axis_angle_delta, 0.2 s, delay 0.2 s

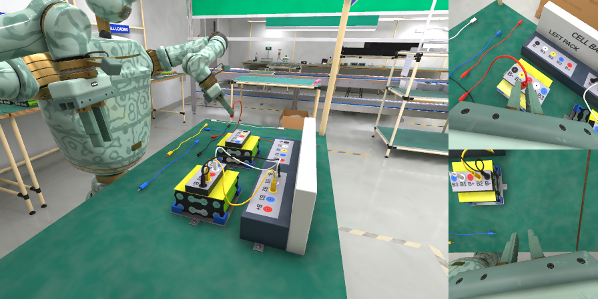R 370 -348 250, 15 3 -99, 19 -98 0, 21. L 487 162 194, 56 27 -78, 42 -91 -1, 11. Base. Camera 752 -695 431, -29 86 -41, 95 32 1

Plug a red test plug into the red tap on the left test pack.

right position: 0.0 0.0 0.0
left position: 3.3 -0.7 -4.2; rotation: 0.14 -0.51 -0.85 5.4; gripper: 0.0
base: 0.0 0.0 0.0
